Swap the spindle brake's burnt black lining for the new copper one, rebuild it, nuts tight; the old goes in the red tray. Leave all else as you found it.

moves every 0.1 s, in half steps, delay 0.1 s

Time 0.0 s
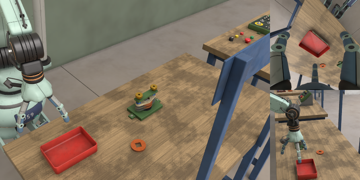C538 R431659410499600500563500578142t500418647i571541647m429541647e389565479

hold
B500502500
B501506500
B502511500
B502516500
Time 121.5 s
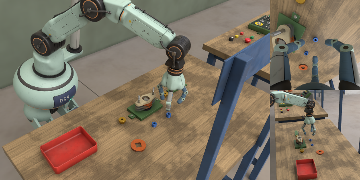C538 R545680459500600500569500428065t500459646i535520647m465520647e470597498

R468438513
R453464518
R441486523
R429502529
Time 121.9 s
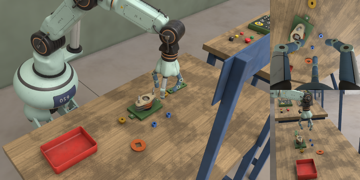C538 R537668462500600500569500428066t500459646i535521647m465521647e463588501

R426508529
R440518525
R462532517
R484548507
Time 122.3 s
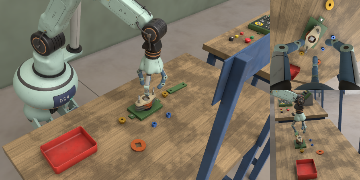C538 R523671468501600500569500428066t500459646i535521647m465521647e451578506

R497558500
R501554498500502500500
R500542500
R500528500
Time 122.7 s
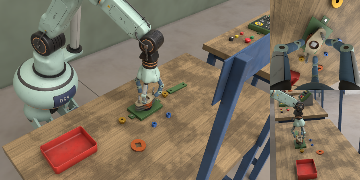C538 R521683468500600500568500427066t500459646i535521647m465521647e453579505

R500520500
R500512500
hold
hold
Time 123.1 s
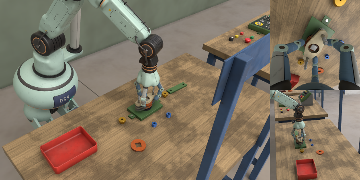C538 R521686468500600500568500427066t500459646i535521647m465521647e454580504

Rt500505500i495497500m504497500
hold
Rt500505500m504497500
Rt500505500i500500499m505497500
Rt500502500m501500500
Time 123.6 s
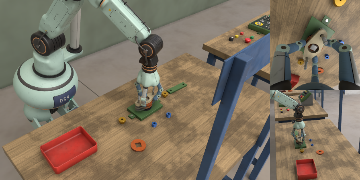C538 R521686468500600500568500427057t500464647i532519647m468518647e454580504

Rt500504499i493496498m505497498
Rt500508498i487492497m510493497
Rt500511497i484490495m514491495
Ri488491496
Rt500512496i491491496m509492496
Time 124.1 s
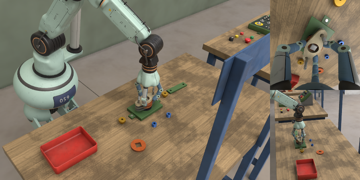C538 R522686468500600500568500427050t500465647i526518646m473518646e454580504

Ri493490497m507491497
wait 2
R499490502t500511497i494489497m506490497
R499476502
R499460502
R499450502i494489497m505489497
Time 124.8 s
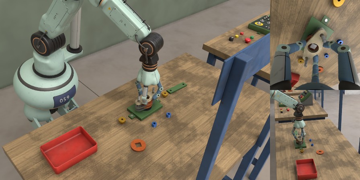C538 R522683468500600500568500427050t500465646i526518646m474518646e454580505

R499446502
R497446503
R488454511
R477462525i495489497m504490497
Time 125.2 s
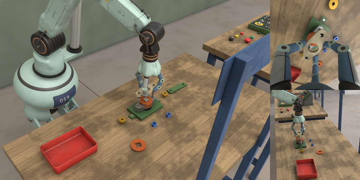C538 R521673469500600500568500427050t500464647i526517646m474516645e450577507

R462474541
R449486554
R450496552i496490497m503491498
R461502543
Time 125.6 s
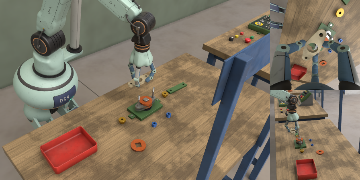C538 R512668478501600500568499427050t500463647i526516646m474516645e441571512

R474522528
R483544517i497490498m503491498
R491564511
R496574505
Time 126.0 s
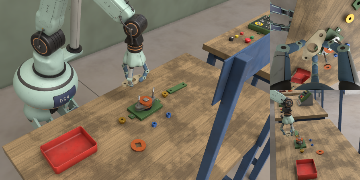C538 R507675484501600500568500427050t500462647i526515646m473515645e437569515

R499578502
R499576502
R500562500
R500548500
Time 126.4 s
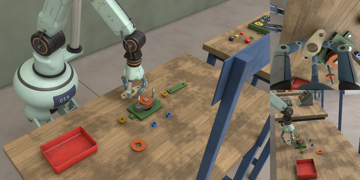C538 R506692484500600500568500427050t500462647i526515646m473515645e444572512

R498534499
R498522499t500511497i497494498m503495499
R500508500t500504499i499498499m501498499
Rt500499500i501500500m499500500
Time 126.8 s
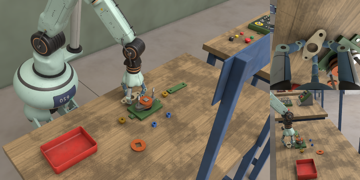C538 R506699484500600500568500427050t500462647i526515646m473516646e449575509

Rt500496500i503501500m497501500
Rt500494500i505502500m495502500
Ri504501500
R500502500
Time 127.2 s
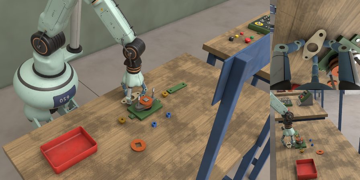C538 R506699484500600500568500427058t500459646i530518646m471518645e449575509

Rt500497500m497501500
hold
Rt500498501m498500500
Rt500498501
hold
Rm501500500
R500500500
R499486502
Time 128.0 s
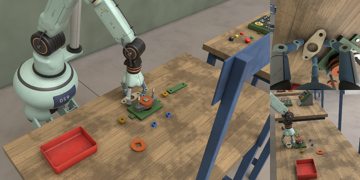C538 R506699484500600500568500427062t500456647i531518646m467518645e449575509

R499468502
R500442500t500503500i504502501m498501501
R500422500t500504500m497502501
R501408498i504502500
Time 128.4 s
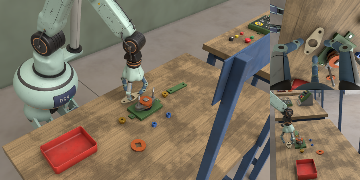C538 R506689484501600500568500427064t500456647i533518646m467519646e445573511

R504406495t500506500i498499500m502499501
R508422491t500502499i498499499m501500500
R513442488t500507498i490495498m509495498
R521468478t500503500i498499500m502499500
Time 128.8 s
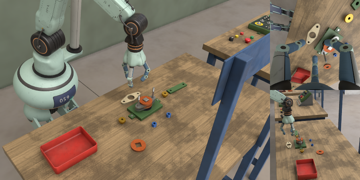C538 R508671483501600500568500427060t500461647i533518646m467519646e437569515

R530488468t500509498i491495498m509494497
R542500454t500500501i502502501m498501501
R550508448
R543520455
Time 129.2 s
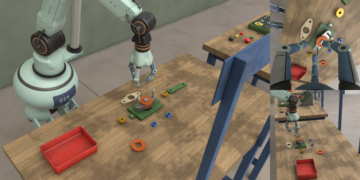C538 R515668475500600500568500427049t500467646i527516645m472516645e442571512

R529534469
R514550486
R504562495
R500556500i501500500
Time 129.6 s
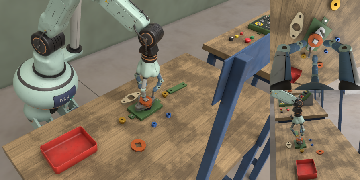C538 R521677469500600500568500427055t500465647i530518646m469518646e450577507

R500544500
R500534500
R500522500
R500510500
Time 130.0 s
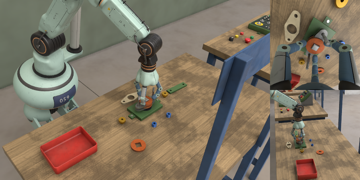C538 R521686469500600500568500427056t500465647i531518646m469518646e454580505

hold
Rt500506500i496498500m504498500
hold
Rt500501500m501500500
Rt500505498i495496498m506496498
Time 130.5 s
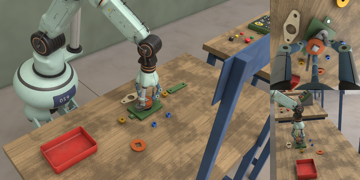C538 R520687469500600500568500427053t500467647i530518647m470517647e454580505

Rt500506498i493496498m507495498
Rt500508498i493496498m508495498
hold
Ri495497499m506496499
Rt500503499i494496498m506496498
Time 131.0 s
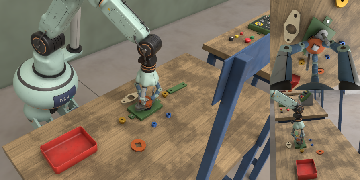C538 R520686469501600500568500427043t500472645i527515646m474515646e454580505

Rt500504499i493496498m507496498
Ri491495497m509495497
Rt500506498i490495497m510495497
R499494502i489494496m511494496
R499480502t500507498i488493496m512493496
R500458500t500508497i487493495m513493495
R500444500t500509496i486492494m514492494
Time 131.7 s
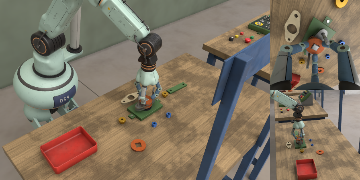C538 R520685469500600500568500427042t500473645i526515646m474515646e453579505

R499440502t500510496i485492494m515492494
R497444500t500511496i484491493m516491493
R487452497t500512495i483490492m517491492
R468466494t500513495i482490492m518490492
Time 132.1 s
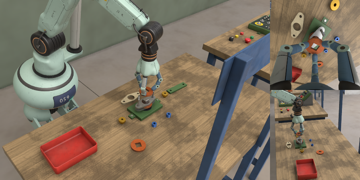C538 R520672469500600500568500427042t500473645i526515646m474514646e449576507

R439478488t500514495i480489491m519489491
R415488483t500515494m520489490
R405498480t500516494i478488490m521488490
R402510480t500516493i477487489m522488489
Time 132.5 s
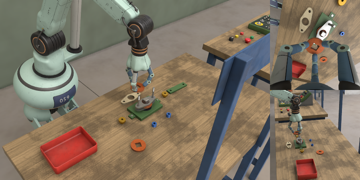C538 R508667467501600500568500427042t500473645i526515646m474514646e440571510

R415528483t500517492m523487488
R432546487t500518492i476486487m525487487
R455562491
R474570494
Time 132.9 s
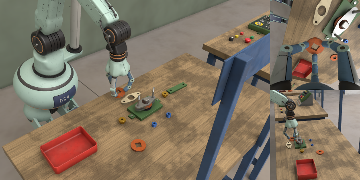C538 R489673463501600500568500427042t500473645i526515646m474514646e431567513

R488574495
R497572497
R500562500
R502546501
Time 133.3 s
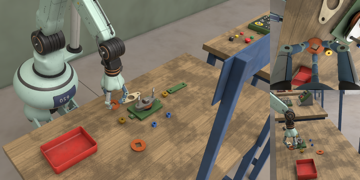C538 R486689462500600500568500427042t500473645i526515646m474514646e436570508

R500532500
R499522502
R500512500t500512495i482490492m518490492
R500502500t500501499i494497498m505498498
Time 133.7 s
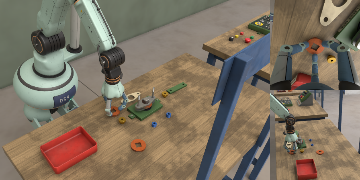C538 R486697462500600500568500427042t500473645i526515646m474514646e440573504

Rt500492501i503503501m496503501
Rt500491501i505504501m494504501
Rt500490502i506505501m493505502
Rt500493501i506504501m495504501
